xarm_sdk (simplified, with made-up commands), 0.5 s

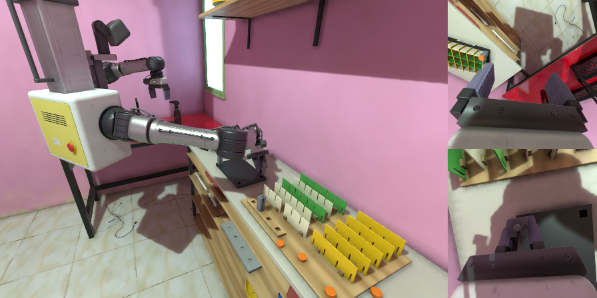R 408 -621 65, -33 -47 -82, -81 58 0, 22. L 449 12 336, 0 0 -100, 0 100 0, 94. Base. Camera -442 -883 557, 80 44 -41, 48 -88 -1
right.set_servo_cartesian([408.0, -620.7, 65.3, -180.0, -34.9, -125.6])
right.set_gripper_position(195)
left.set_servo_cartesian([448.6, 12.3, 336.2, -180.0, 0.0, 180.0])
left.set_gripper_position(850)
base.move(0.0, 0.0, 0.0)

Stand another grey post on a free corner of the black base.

right.set_servo_cartesian([408.5, -620.6, 62.0, -180.0, -35.3, -126.2])
right.set_gripper_position(4)
left.set_servo_cartesian([448.6, 12.2, 336.1, -180.0, 0.0, 180.0])
